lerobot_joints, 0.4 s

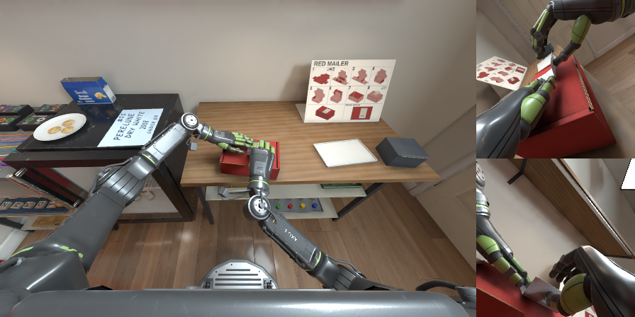R joints 9 12 -47 112 -74 -59 74, 501 -68 940, 88 -13 -47, 46 -7 88, 22, tips 14 28 124, 21 65 125, 4 65 126, -12 65 122, -28 67 110. L joints 57 19 -53 58 100 -68 -67, 553 27 853, -3 -28 -96, -6 96 -28, 31, tips 56 -104 74, 27 -144 95, 4 -156 99, -18 -147 94, -40 -123 85. Torso joints 412. Base. Head 0 50. Camera 97 2 1377, 64 0 -77, 0 -100 0
{"right_j1.pos": 8.7, "right_j2.pos": 11.9, "right_j3.pos": -47.3, "right_j4.pos": 112.2, "right_j5.pos": -74.3, "right_j6.pos": -59.1, "right_j7.pos": 74.0, "right_grip.pos": 23, "right_thumb_x.pos": 14.2, "right_thumb_y.pos": 27.9, "right_thumb_z.pos": 124.4, "right_index_x.pos": 21.3, "right_index_y.pos": 64.9, "right_index_z.pos": 125.5, "right_middle_x.pos": 4.2, "right_middle_y.pos": 65.5, "right_middle_z.pos": 125.7, "right_ring_x.pos": -12.2, "right_ring_y.pos": 65.4, "right_ring_z.pos": 121.5, "right_little_x.pos": -27.7, "right_little_y.pos": 67.3, "right_little_z.pos": 109.6, "left_j1.pos": 56.9, "left_j2.pos": 18.8, "left_j3.pos": -53.2, "left_j4.pos": 57.9, "left_j5.pos": 100.0, "left_j6.pos": -68.3, "left_j7.pos": -67.0, "left_grip.pos": 33, "left_thumb_x.pos": 55.7, "left_thumb_y.pos": -103.6, "left_thumb_z.pos": 74.0, "left_index_x.pos": 26.7, "left_index_y.pos": -144.4, "left_index_z.pos": 95.4, "left_middle_x.pos": 4.0, "left_middle_y.pos": -155.6, "left_middle_z.pos": 99.1, "left_ring_x.pos": -17.8, "left_ring_y.pos": -147.3, "left_ring_z.pos": 94.5, "left_little_x.pos": -40.3, "left_little_y.pos": -123.0, "left_little_z.pos": 84.8, "t1.pos": 412.3, "forward.pos": 0.0, "left.pos": 0.0, "turn_left.pos": 0.0, "pan.pos": 0.1, "tilt.pos": 50.0}

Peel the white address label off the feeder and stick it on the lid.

{"right_j1.pos": 10.4, "right_j2.pos": 12.4, "right_j3.pos": -47.8, "right_j4.pos": 114.6, "right_j5.pos": -66.5, "right_j6.pos": -62.3, "right_j7.pos": 68.2, "right_grip.pos": 23, "right_thumb_x.pos": 14.5, "right_thumb_y.pos": 28.0, "right_thumb_z.pos": 124.4, "right_index_x.pos": 21.3, "right_index_y.pos": 65.0, "right_index_z.pos": 125.5, "right_middle_x.pos": 4.3, "right_middle_y.pos": 65.4, "right_middle_z.pos": 125.7, "right_ring_x.pos": -12.1, "right_ring_y.pos": 65.5, "right_ring_z.pos": 121.6, "right_little_x.pos": -27.6, "right_little_y.pos": 67.5, "right_little_z.pos": 109.6, "left_j1.pos": 57.9, "left_j2.pos": 17.8, "left_j3.pos": -55.5, "left_j4.pos": 56.6, "left_j5.pos": 97.6, "left_j6.pos": -69.0, "left_j7.pos": -65.0, "left_grip.pos": 16, "left_thumb_x.pos": 55.8, "left_thumb_y.pos": -103.6, "left_thumb_z.pos": 74.0, "left_index_x.pos": 26.7, "left_index_y.pos": -140.6, "left_index_z.pos": 99.2, "left_middle_x.pos": 3.1, "left_middle_y.pos": -138.2, "left_middle_z.pos": 115.5, "left_ring_x.pos": -17.7, "left_ring_y.pos": -140.8, "left_ring_z.pos": 102.2, "left_little_x.pos": -39.6, "left_little_y.pos": -122.8, "left_little_z.pos": 85.3, "t1.pos": 411.6, "forward.pos": 0.0, "left.pos": -0.2, "turn_left.pos": 0.0, "pan.pos": 0.1, "tilt.pos": 50.0}
